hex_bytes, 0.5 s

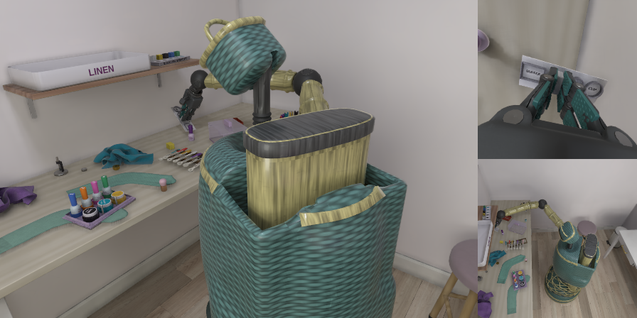R -284 508 1645, -42 83 36, -50 -54 67, 11. Base. Camera 597, -2 42 91, 100 4 0

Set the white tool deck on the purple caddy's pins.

D4A66F6647E3815A4EF0A800800800
